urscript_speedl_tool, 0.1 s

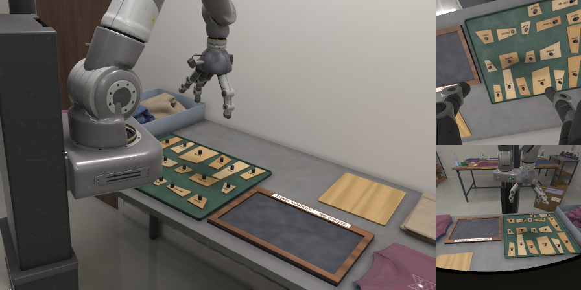R 14 430 1311, -1 100 0, -61 -1 79, 133, tips 0 -80 176, 30 125 157, 0 76 178, -30 125 157. Base. Camera 713, 3 40 92, 100 -8 0

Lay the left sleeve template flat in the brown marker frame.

speedl(in_tool([0.014, 0.023, 0.182, -0.02, 0.03, -0.59]), a=5)
rq_move(60)
set_thumb([0.000, 0.022, 0.009])
set_index([0.000, 0.000, 0.000])
set_middle([0.000, -0.026, 0.009])
set_ring([0.000, 0.000, 0.000])
set_base([0.000, 0.000, 0.00])
